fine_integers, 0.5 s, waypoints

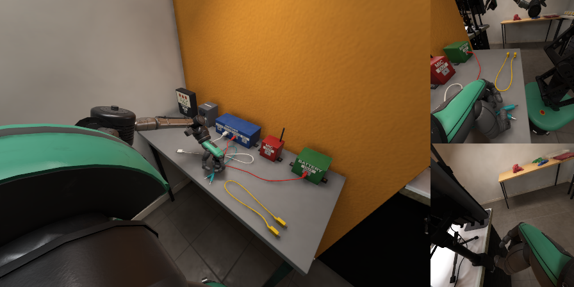R 611 -402 239, 77 -13 -63, -28 -95 -15, 10, tips 15 29 124, 15 65 125, 7 44 74, -10 40 66, -21 39 60. L 381 381 30, -45 -21 -87, -42 91 0, 7, tips 18 -31 106, 18 -63 107, 7 -44 74, -9 -40 66, -21 -39 59. Base. Head 43 38. Camera 86 60 552, 54 54 -64, 69 -73 -3
61099,-40162,23947,-27814,5062,-13526,985,1544,2928,12398,1547,6453,12541,666,4374,7404,-980,4031,6591,-2149,3900,5958,38131,38127,2968,5622,-25666,1512,689,1765,-3135,10598,1807,-6267,10740,655,-4381,7417,-950,-4024,6600,-2123,-3931,5921,0,0,0,7562,6555

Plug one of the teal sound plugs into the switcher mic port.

61079,-40181,23957,-27812,5063,-13528,1029,1555,2943,12410,1534,6389,12538,661,4392,7357,-987,4043,6567,-2139,3905,5952,36247,36689,121,4855,-25788,1266,569,1733,-3219,10624,1757,-6202,10768,635,-4374,7458,-970,-4019,6606,-2149,-3963,5871,18,-2,-3,7554,6554
